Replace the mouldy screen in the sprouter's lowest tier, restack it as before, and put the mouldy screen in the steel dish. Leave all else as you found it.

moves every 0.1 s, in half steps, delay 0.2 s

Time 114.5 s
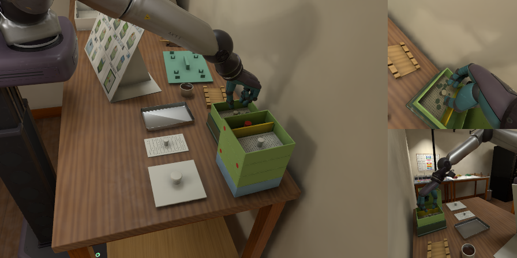C542 R542627424500600500587500550028t515526624i523568625m506569625r490540566l479539559e451529377

R498524504
R498538504i500495500m500496500
R496546504t500504500i500495500m500496500
R496544502t500504500i500495500m500496500
R496538500t500504500i500495500m500496500
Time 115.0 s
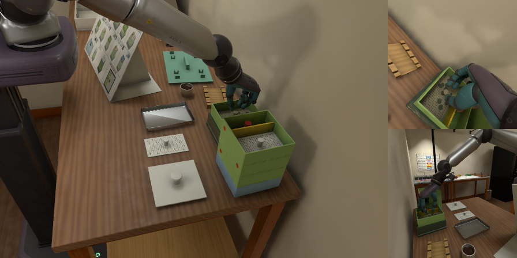C542 R542631425500600500587500550019t515530624i523564625m506565625r490540566l479539559e452530377

R498526500t500504500i500495500m500496500
Rt500504500i500495500m500496500
Rt500499500i500500499m500496500
Ri500502500m500496500
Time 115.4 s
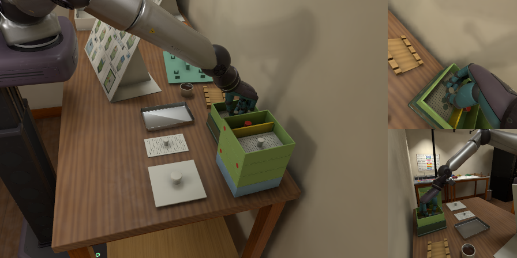C542 R542636425500600500587500550010t515534624i524558626m506560625r490540566l479539559e454533377

Rt500503499i500498500m501500500
Rt500509498i499495499m500499499r500500499l500500499
Rr500500497l500500497
Rt500506499m500497499
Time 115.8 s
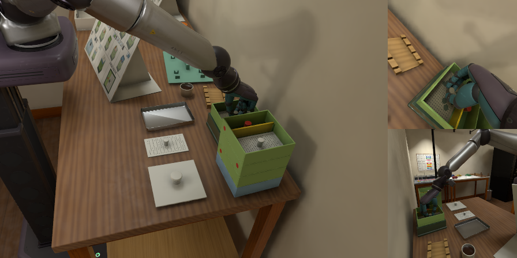C542 R542637425500600500587500550008t515534624i524557626m506557625r490540566l479539559e454534377

Rt501506498m500496498r500500497
Rt501507498i499495499r500500497l501501498
Rl501501498
R498496502r500500497l501501498
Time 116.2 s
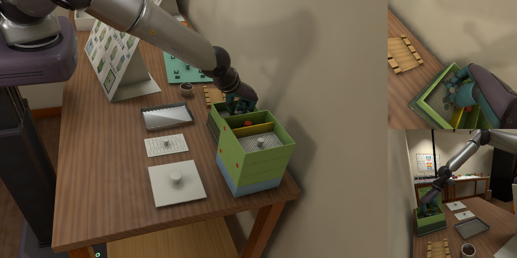C542 R542637425500600500587500550006t515536624i523556625m506557625r490540563l479539556e454534377

Rr500500497l500500498
Rl500500498
hold
Rt501508497r500501498l500501498
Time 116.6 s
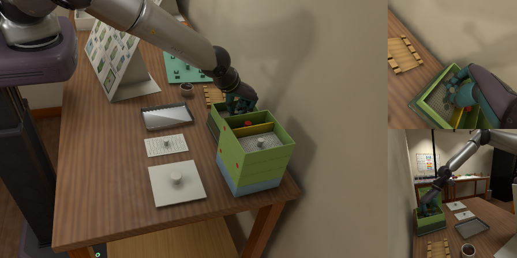C542 R542637425500600500587500550005t515536624i523556626m506557625r490540559l479540554e454534377

hold
Rt501509497
R496486500r499501499l500501499
R496468500
R498448500i499495498r499502499
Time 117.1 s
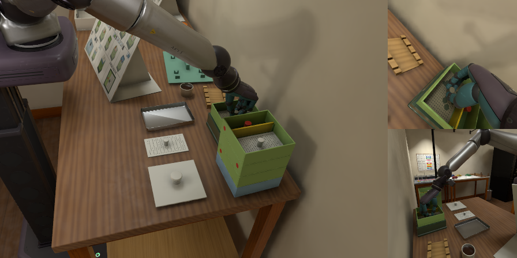C542 R542637425500600500587500550005t515536624i523556626m506557625r491541557l479541551e454534377

R498434500
R490436502t501509497m499496498
R476448505t501510497
R448462510
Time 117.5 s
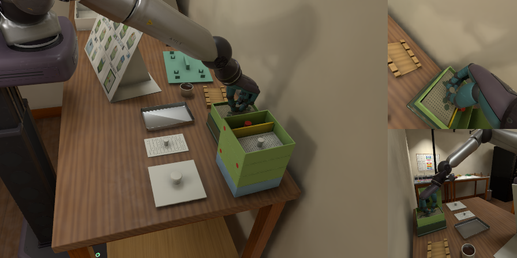C542 R542630425500600500587500550005t515536624i523555625m506557625r490542556l478542551e452530377

R419470516500498498500e448444498
R389472521i499494498
R369476526502498498500
R359484531
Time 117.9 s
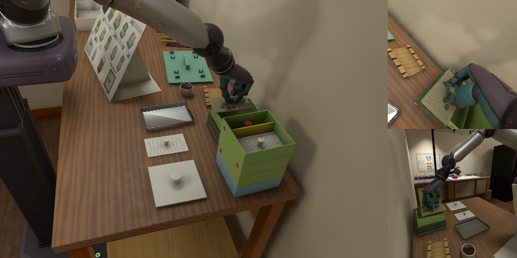C542 R534623426500600500586500550005t515537624i523556625m505557624r490543556l478542551e447523378

R357500533502498500500
R361524534
R368550536502498500500
R380570536502498500500
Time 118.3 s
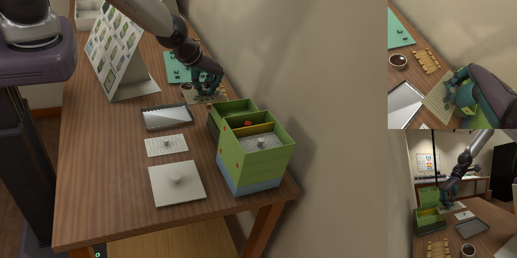C542 R514621431502600501586498551004t515537624i524555625m505557624r490543556l478542551e436510381

R391584535502498498500
R411582528
R431572519
R452550510
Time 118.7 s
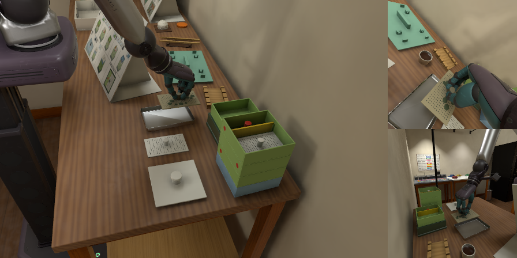C542 R495632436502600502585497552004t515537624i524555625m505557624r490543556l478542551e440502394

hold
R486512501
hold
hold
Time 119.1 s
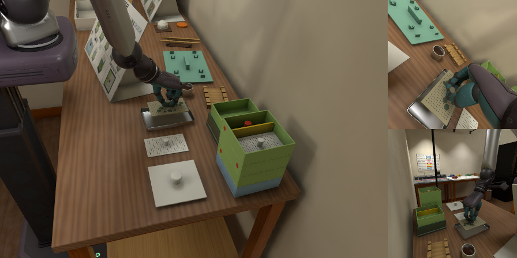C542 R488640438503600502585497552004t515537624i524555625m505557624r490543556l478542551e450505400

hold
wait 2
R500512496502496500500
R502524494504494500500
R502538492
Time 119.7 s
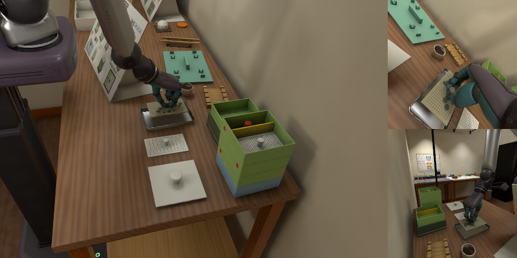C542 R488640438503600502585497552004t515537624i524555625m505557624r490543556l478542551e450505400

R502544494504496500500
R500540496
R498532498
R498520500500500498500
